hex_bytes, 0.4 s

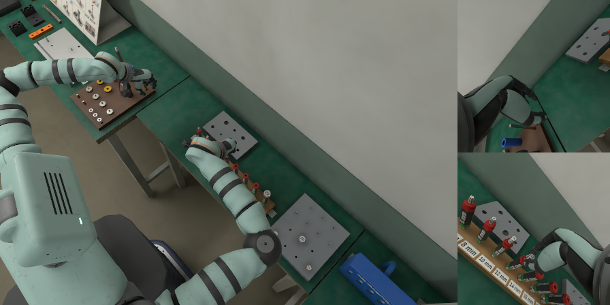R -11 920 458, 0 100 2, 73 -1 69, 0, tips 13 30 104, 13 48 105, 6 38 53. L -287 884 699, 0 100 0, -73 0 -68, 17, tips 13 -19 104, 13 -60 106, 5 -37 62. Base. Camera 1836, 0 89 45, 100 0 0

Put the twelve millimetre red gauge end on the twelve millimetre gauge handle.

80180573C800800800FFF8008008008008008008008008007FF7F6806800800800C91800800800800800800800800800800800800
